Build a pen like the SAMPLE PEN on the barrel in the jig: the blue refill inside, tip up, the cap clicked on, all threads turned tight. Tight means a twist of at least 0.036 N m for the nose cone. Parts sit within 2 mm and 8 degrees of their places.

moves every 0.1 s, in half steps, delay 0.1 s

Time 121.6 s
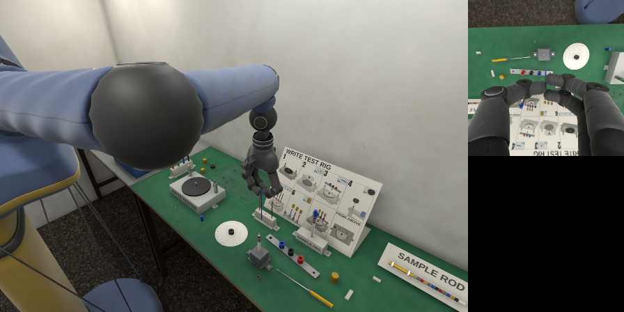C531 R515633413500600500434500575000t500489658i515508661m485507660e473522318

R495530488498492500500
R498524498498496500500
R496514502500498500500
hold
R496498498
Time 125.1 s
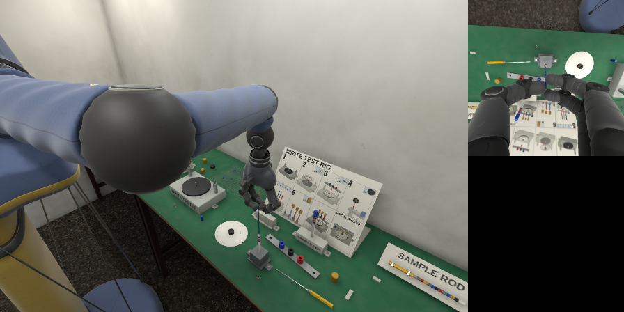C531 R513644409500600500430500571000t500489658i515508661m485507660e470527314

R498506500
R498506500i500499499
R496502502
hold
R496496500
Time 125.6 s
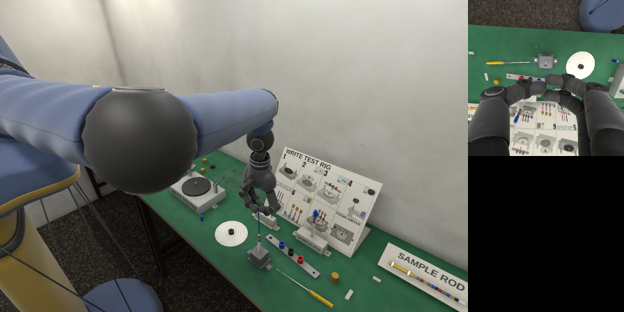C531 R513645409500600500430500571000t500489658i515508660m485507660e471528315

hold
hold
hold
R498508502
R500520502e504500506
R500536500e507502510
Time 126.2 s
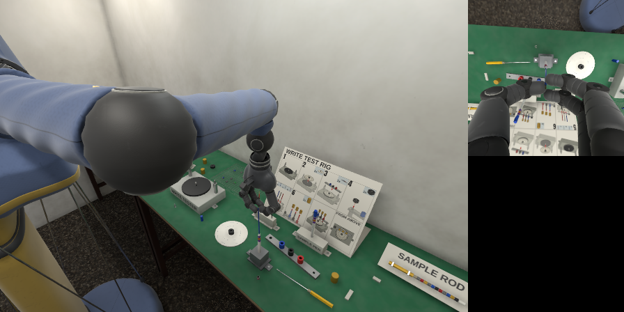C531 R513646409500600500430500571000t500489658i515508660m485507660e471528315

R500548500
R498556500
R498560500
R496556500
R496548498e504534504
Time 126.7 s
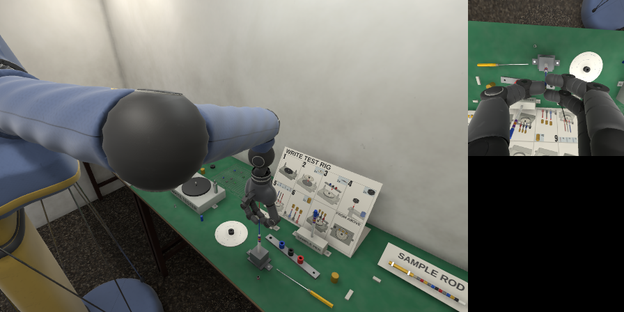C531 R513663409499600500430500571000t500489658i515508660m485507660e474531320

R496538498
R496530498e500534496
R496518500
R496510500500500498500
hold
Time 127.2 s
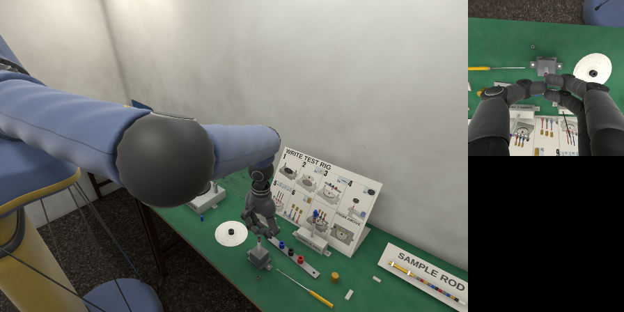C531 R513672409499600500430500571000t500489658i515508660m485507660e474538320

R498498500t500499500i500501500m500501500
Rt500497500i500503500m500503500
Rt500496500i500504500m500504500
Rt500495500i500505500m500505500
Rt500493500i500509500m500510500
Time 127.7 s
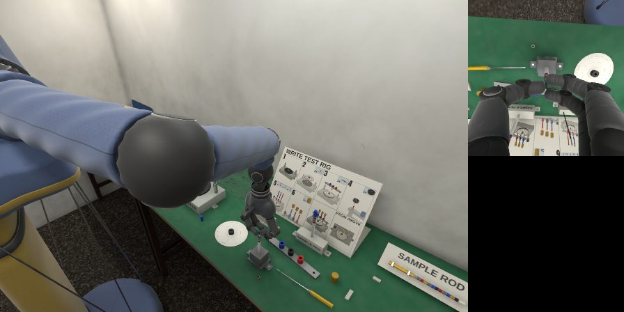C531 R513672409500600500430500571000t500487659i515510660m485509660e475538320

Rt500495500
hold
hold
hold
hold
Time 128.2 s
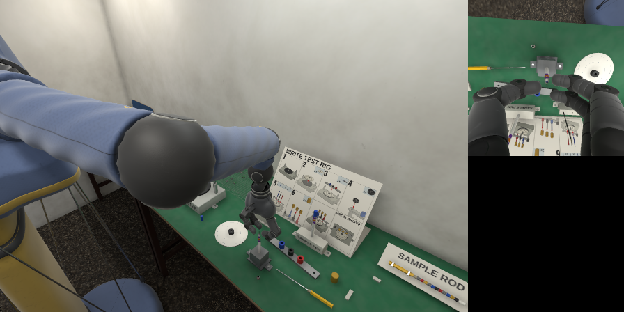C531 R513672409500600500430500571016t500480658i515519660m485519660e475538320

hold
R496482500500496500500t500499500i500501500m500501500
R496468502500494500500
R494456502500490500500
R490452507500484500500
R475458520500478500500
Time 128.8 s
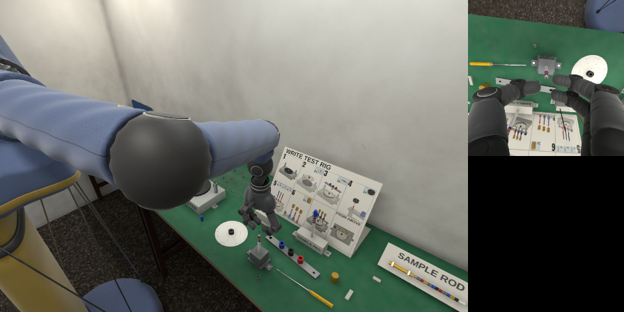C531 R513665409500600500425500566018t500479658i515519660m485519660e473537318

R456470533500470500500
R437484548500454500500e514494523
R426494557498442500500e522490535
R418500564498436502500e527496542
R416504566500432502500e527498546
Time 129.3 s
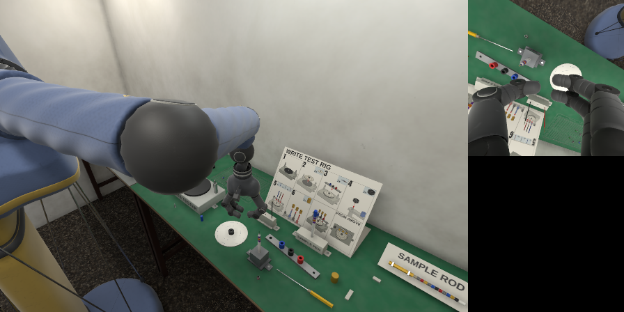C531 R496661422501600500403501524018t500479658i515519660m485520660e478534325

R416508564502430502500e528496550
R416510562502432502500
R416512560500432502500
R418514562500432500500
R418514564502432500500e529506574
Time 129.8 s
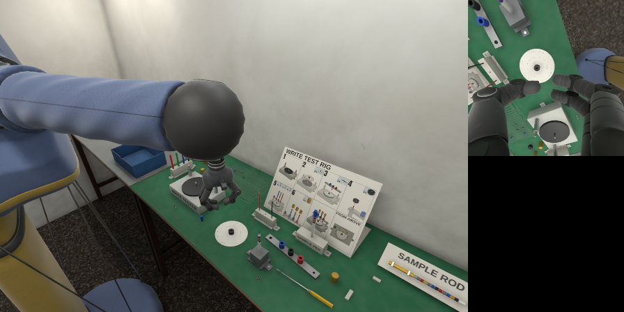C531 R473665440501600500409500459018t500479658i515519660m485520660e487534343

R416514564502432502500e530506584
R416512562500432502500e528510588
R418512564500432502500e524508593
R416518562500432502500e523514597
R418514562502434502500e519516599
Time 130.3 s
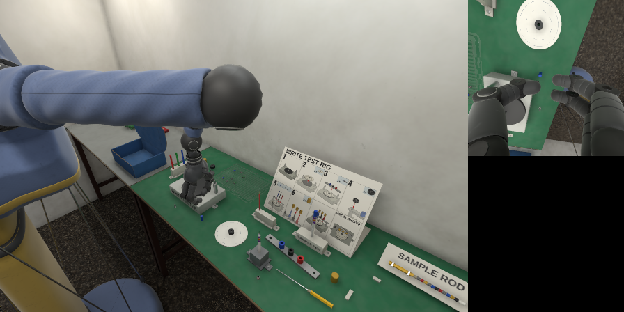C531 R451670457500600500454500411018t500479658i515519660m485520660e495536372

R418516562502432502500
R418524560500432500500
R420524562500432500500
R420530560500432502500e498530610
R424536557502434502500e489534605
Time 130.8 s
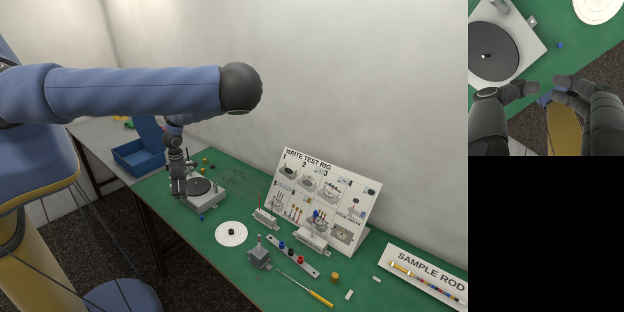C531 R431676472500600499511499401018t500479658i515519660m485520660e497541399

R427544553502436500500e489542597
R439552542502444500500e484548581
R456554533502456500500
R471552518500470502500
R485544509500480502500
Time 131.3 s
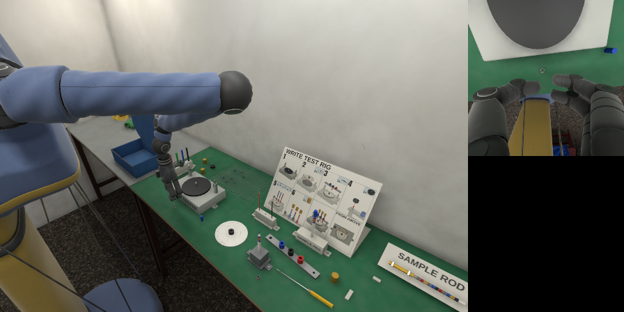C531 R416690484500600500560500420018t500479658i515519660m485520660e493552427

R494532502502488500500
R498518500
R498506500
hold
R496498500500500500500
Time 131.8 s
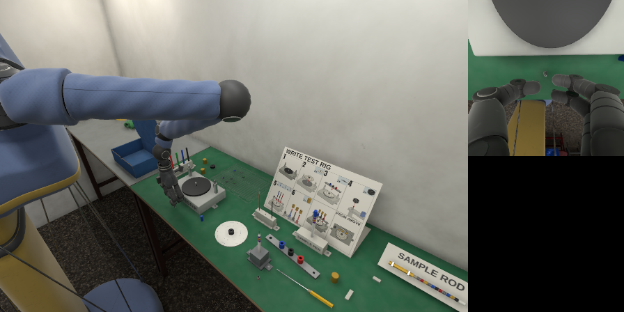C531 R415696485500600500565500424018t500479658i515519660m485520660e491559429

hold
R498498500
hold
R498498498
R498498498
hold
R498498500
hold
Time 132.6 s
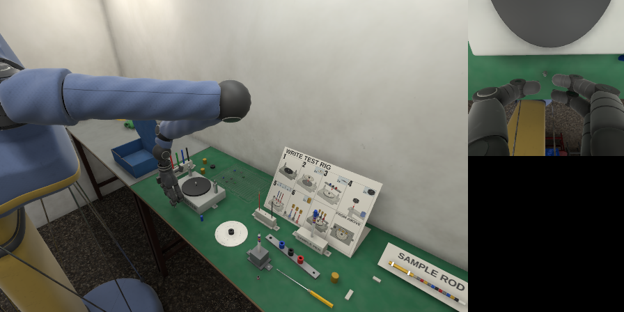C531 R415696485500600500565500424018t500479658i515519660m485520660e492559429

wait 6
R496510502
R494526502
R494538500
R496544500
R498536500
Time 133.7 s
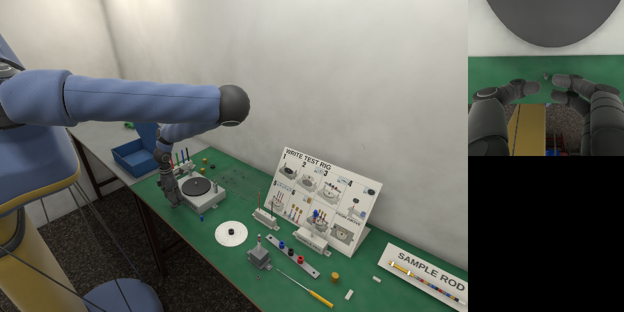C531 R414703485499600500565500424018t500479658i515519660m485520660e490565429

R498526500e498516496
R496516500
R496512500
hold
hold
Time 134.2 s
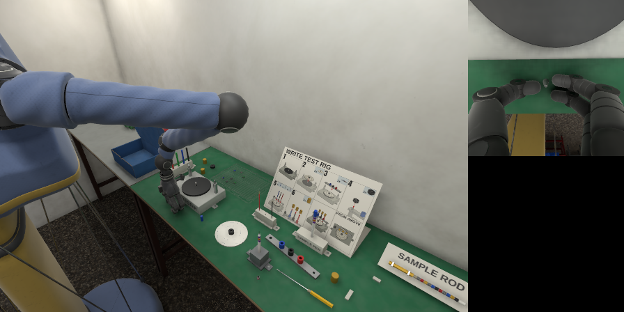C531 R414709485500600500565500424018t500479658i515519660m485519660e490568429

hold
Rt500499501
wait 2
Ri500501501
hold
Rm500501501
hold
Rt500503501i500497501m500497501
Rt500504501i500496501m500496501
Rm500495500
R498504500t500504500i500495500m500495500
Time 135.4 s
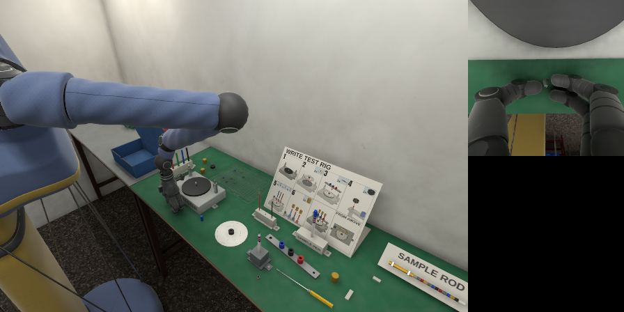C531 R414709485500600500565500424011t500483658i515516660m485516660e490568429

Rt500503500i500495500m500495500
Rt500503500m500496500
Rt500503501i500496501m500496501
Rt500503501i500496501m500496501
Rt500498501i500501501m500496501
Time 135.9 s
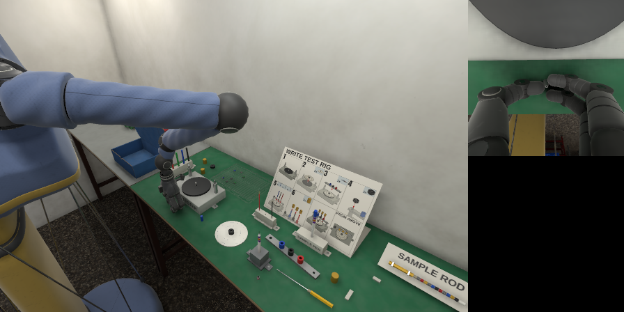C531 R415709485500600500565500424002t500486659i515512660m485510660e490568429

Rt500500499i500499500m500501500
hold
Rt500502500i500498500m500502500
hold
hold
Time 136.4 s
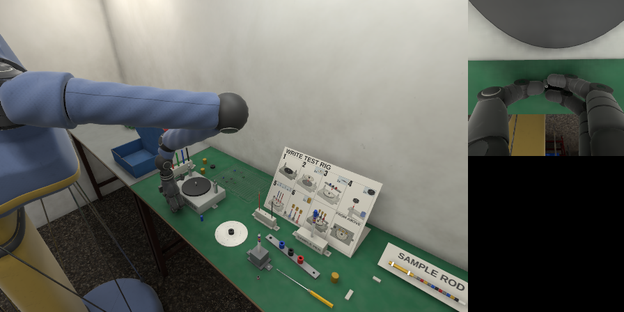C531 R415709485500600500565500424002t500486658i515512660m485510659e490568429

R496502500
R496498500
R498494500
R498490500
R496484500m500499500
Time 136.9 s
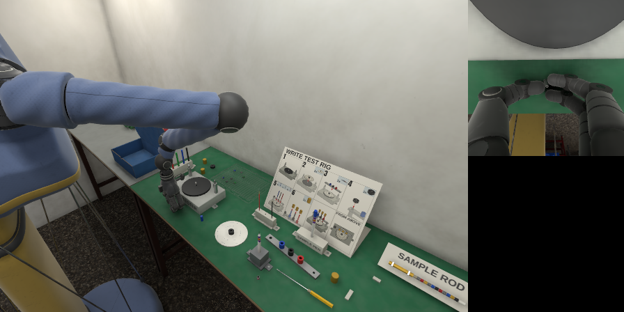C531 R415708485500600500565500424002t500486659i515512661m485510660e490567429

R496480500
R498480500
R498482500
hold
hold
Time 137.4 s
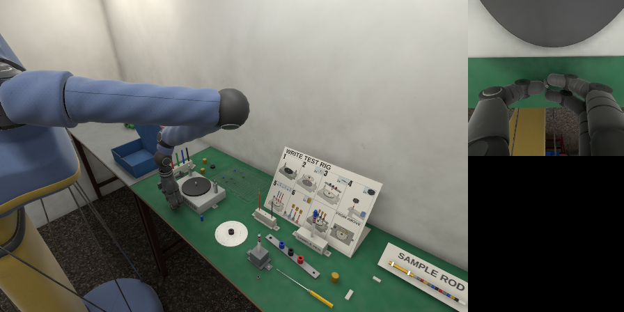C531 R414704485500600500565500424002t500486659i515512661m485509660e491565429

hold
hold
R498484500
R500468500
R506448496
R513434487e512446475
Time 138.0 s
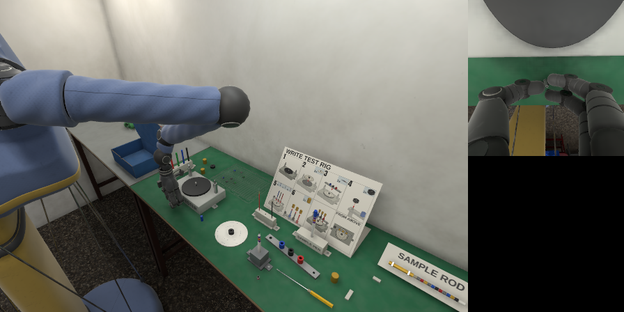C531 R415701485500600500565500424001t500486659i515512661m485509660e491562429

R526424476e519432453
R540420465500498500500e521428426
R553428454e518434407
R563440448498498500500e517442393
R566452443e512454385
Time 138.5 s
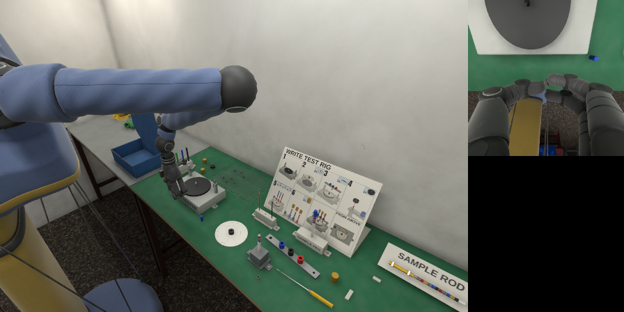C531 R424682477500600501566501425001t500486659i515512661m485509660e496545414

R568460443498498500500e504460383
R572466441e498466378
R574472439e491470376
R574478437500498498500e486476379
R574480437e480484383
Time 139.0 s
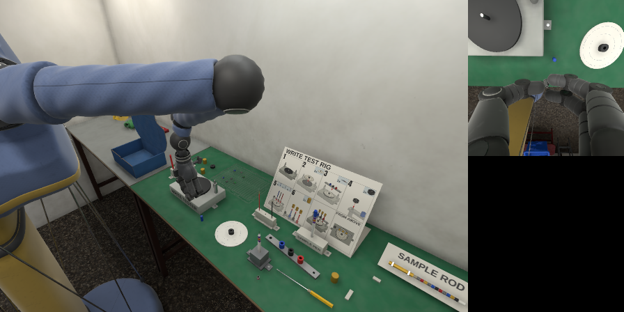C531 R445671460499600500567501426001t500486659i515512661m485509660e496534381

R576482437e474494386
R576482437498498500500e470514380
R574480437e466516388
R576482437
R574486437498498498500
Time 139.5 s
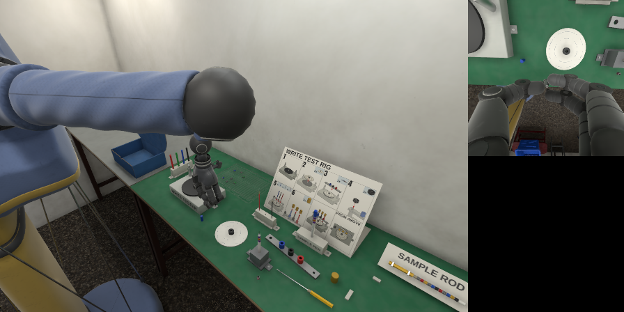C531 R468666441499600500569501427001t500486659i515512661m485509660e487533344

R574480439
R574482439500498498500
R576484437e466494436
R576484437e468494444
R574484439
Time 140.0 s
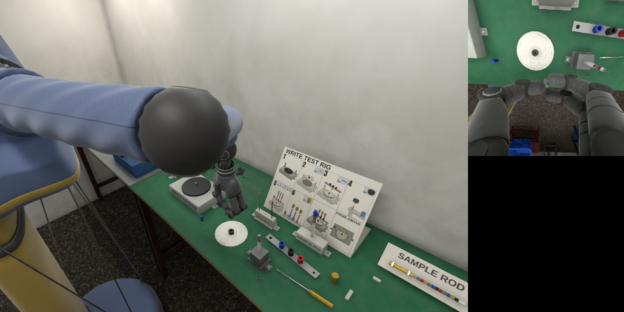C531 R490662423499600501570501428001t500486659i515512661m485509660e477532324

R568488441498498498500
R562490446
R551492456
R540496467
R525508480
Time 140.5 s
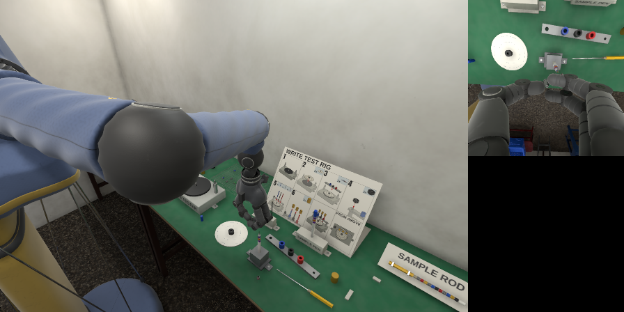C531 R508660409499600500570501429001t500486659i515512661m485509660e471533315

R511518489
R504518496
R498514498e505498508
R496506500e502496502
hold
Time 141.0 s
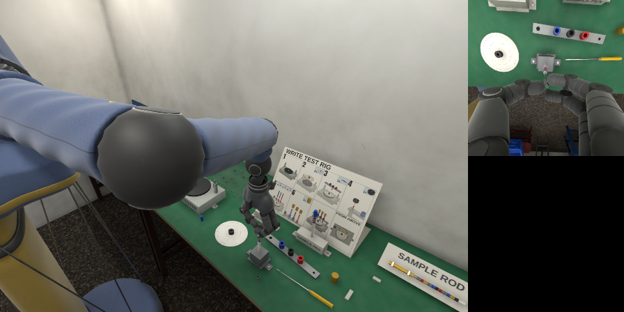C531 R511665406500600500570500429001t500486659i515512661m485509660e472533316

hold
hold
hold
hold
R496496502
hold
